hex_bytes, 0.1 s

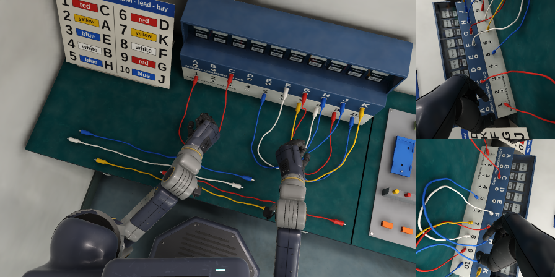R 256 1005 256, 68 56 47, -55 -3 83, 13, tips 15 27 124, 15 67 126, 6 44 74, -10 40 66, -21 39 60. L -39 1004 344, -32 56 77, -91 4 -41, 13, tips 15 -27 124, 15 -67 125, 6 -43 74, -10 -40 66, -22 -39 59. Base. Camera 1148, -1 96 28, 100 1 0

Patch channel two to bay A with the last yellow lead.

87A7A47918B07F9879DD18008008008008008008008008008008008008008008007F992D83B73F80D78CDCB800800800800800800800800800800800800800800800800800800
